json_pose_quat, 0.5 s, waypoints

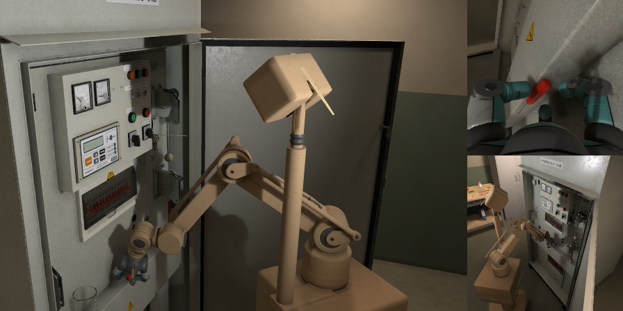R 459 537 22, 44 13 -89, 63 66 41, 44, tips 0 -32 109, 28 16 110, -28 16 110. Camera -918 850 920, 84 -44 -31, -46 -89 3
{"arm": {"position": [0.459, 0.537, 0.022], "rotation": [0.182, 0.387, 0.891, 0.151], "gripper": 0.044, "thumb": [0.000, -0.032, 0.109], "index": [0.028, 0.016, 0.110], "middle": [-0.028, 0.016, 0.110]}}

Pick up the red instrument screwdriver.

{"arm": {"position": [0.460, 0.539, 0.013], "thumb": [0.000, -0.033, 0.109], "index": [0.028, 0.017, 0.110], "middle": [-0.028, 0.017, 0.110]}}
